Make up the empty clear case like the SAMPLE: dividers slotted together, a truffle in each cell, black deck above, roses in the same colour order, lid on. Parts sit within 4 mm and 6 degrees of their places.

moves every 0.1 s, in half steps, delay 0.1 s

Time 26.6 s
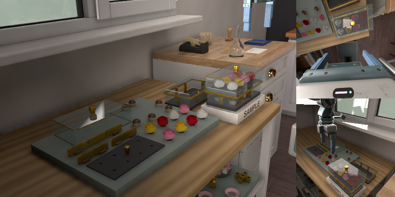C521 R588541504500600500576500565110e641453442

hold
R500506500
R500520500e500518500
R500536500e500536500
R500548500e500546500
R500552500e499544501
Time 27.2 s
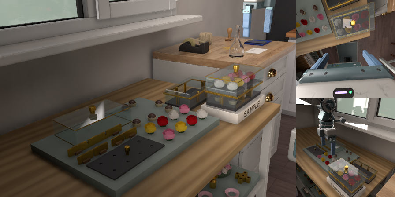C521 R588548503500600500576500565110e641459442

R500548500e499544501
R500540500e501544499
R500528500e504542496
hold
R500502500
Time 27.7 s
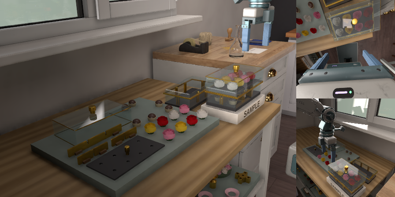C521 R588557504500600500576500565110e641470441

hold
hold
hold
B501500502
B510500513
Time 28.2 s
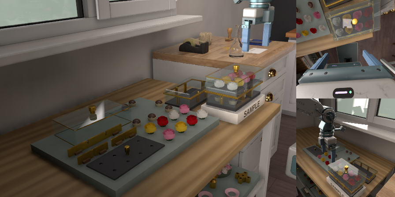C521 R588557503500600500576500565110e641469442

B524501531
B538502549
R496502501 B544502556
B541502552
B531501540
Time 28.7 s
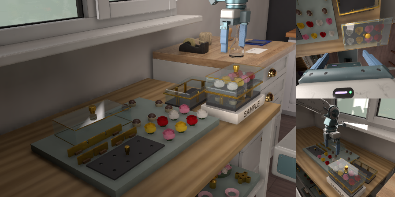C521 R566557505500600500566500575110e630469450

B516500520
hold
R504498500
hold
hold
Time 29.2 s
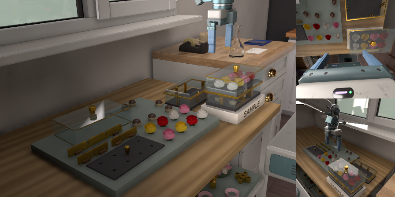C521 R558557504500600500562500578110e623469454

hold
hold
hold
R490488495500502500500
R473474486500506500460
R443472472500514500460
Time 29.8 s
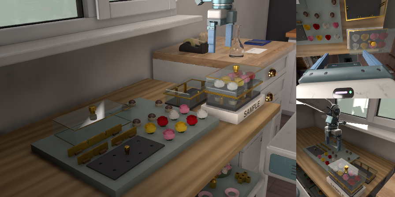C521 R557555504500600500563500578110e623469454

R418478461500522500460
R403486452500526500460
R400492451500530500460
R400498451498534501485
R400500451498536501500
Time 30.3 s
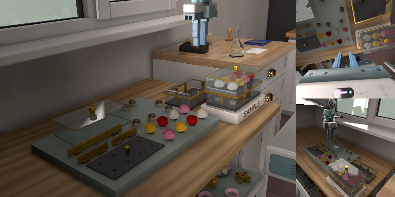C521 R537551494500600500577500564021e613470458

R402502450500538500500
R403502452501538502500
R406502454501538502500
R409500455499538503500
R410500456498538501500
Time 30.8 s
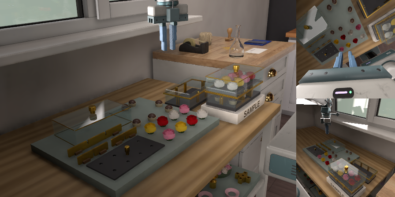C521 R509551480500600500595500532017e591477462

R413502457500538500500
R413508457500538500500
R413512457501538502500
R413520457501538502500
R414526459501538502500
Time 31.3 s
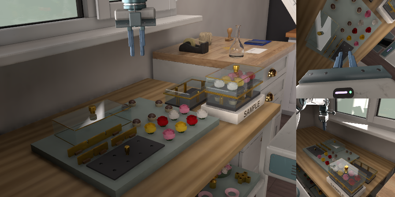C521 R486552469500600500600500497017e570489460

R416538458498538501500
R419550460498540501500
R424564464500538500500
R433576466501536502500
R446590472501536502500
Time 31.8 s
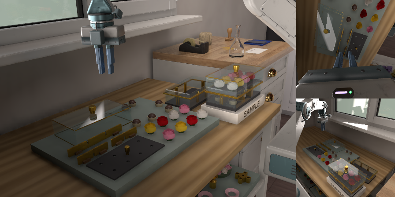C521 R466563459501600500594499466017e553504456

R457598479501534502500
R470604485498530501500
R480604491498526501500
R492582495501520502500
R496556498501514502500
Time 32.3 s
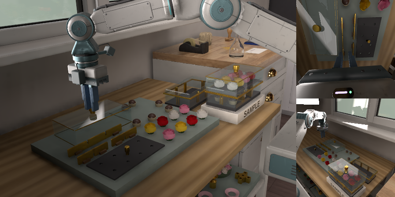C521 R456588454501600499580499440017e542521452

R500526500
hold
hold
hold
hold
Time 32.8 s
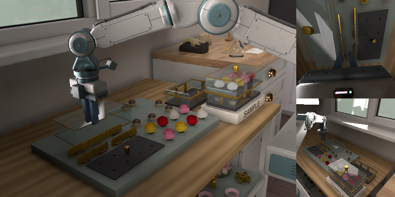C521 R455596454500600500576500435017e541522451

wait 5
R496518505500500500496
R492540507
R490568511
R487580510500498500500
R492568507
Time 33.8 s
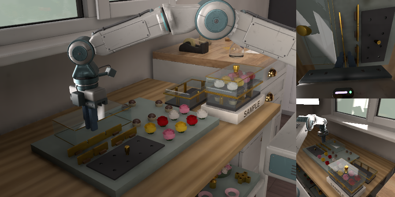C521 R454604455500600500576500435013e539527452

R497542502
R502514499
hold
hold
hold
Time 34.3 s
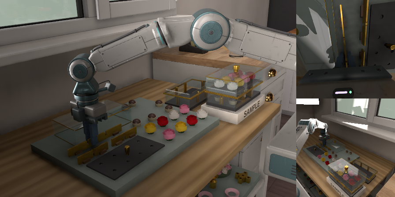C521 R453614456500600500577500436013e537533452

R500500500500500500487
hold
hold
hold
R500490500
R500474500
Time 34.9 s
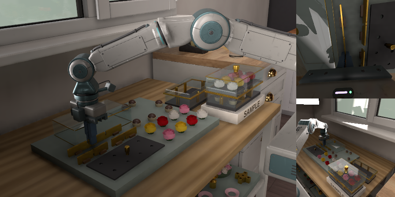C521 R453614456500600500577500436003e537532452

R509452511
R525432529
R544428553
R560444571
R569468582e551422546
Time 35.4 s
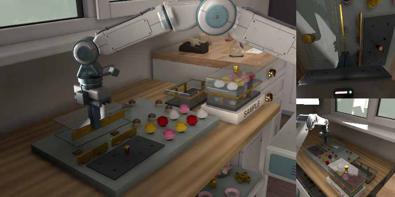C521 R459600464500600500577500436003e545516457

R575482588500498500500
R575490588
R576494587
R575498588
R575498588501498497500
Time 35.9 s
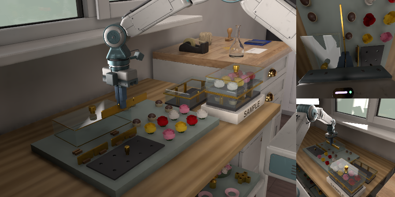C521 R479596486499600500577500437003e558501468

R575500588
R575500588
R576498590500498500500
R576498587
R576500587
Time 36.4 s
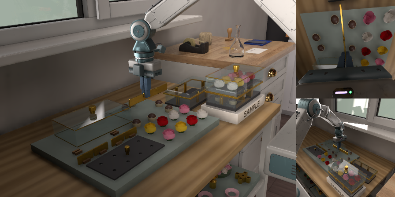C521 R499596509500600500578500438003e568494478

R575500588
R576500590
R575500588500498500500
R576500587
R575500588
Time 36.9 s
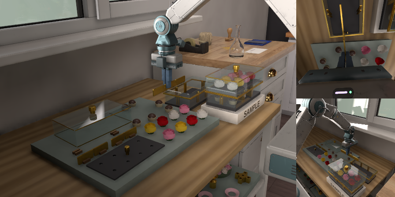C521 R518596532500600500579500439003e577492487

R575502588e534502545
R576506587
R567508576
R549508557
R527506533
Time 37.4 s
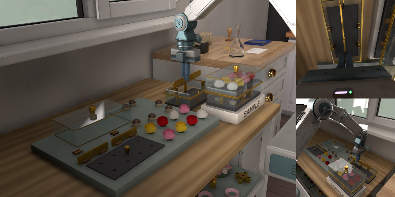C521 R537598554500600500579500439003e584493498

R511502514
hold
hold
hold
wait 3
R500508496
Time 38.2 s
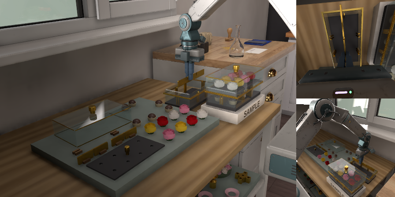C521 R539598557500600500579500439003e585493499

R499518494
R500524496
R499522498
R500514500
hold
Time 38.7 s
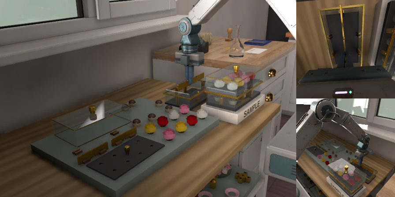C521 R539603556500600500579500439003e583495500

hold
hold
R500510500
R500524500
R500544500
R502556499
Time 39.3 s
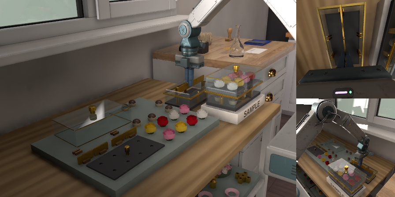C521 R539606556500600500579500439003e582497501

R502550499
R502534499
R502516499
hold
hold
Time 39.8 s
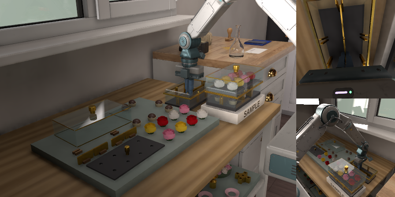C521 R539616556500600500579500439003e580500504

hold
R499500498500500500511
hold
hold
hold
R501488502
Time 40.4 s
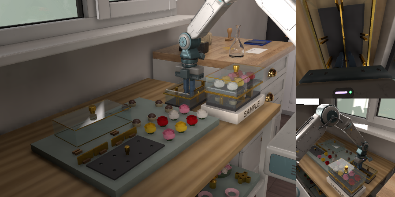C521 R539616556500600500579500439014e580501504

R501472502
R500444500
R499416498
R497398495500500500503
R492394486
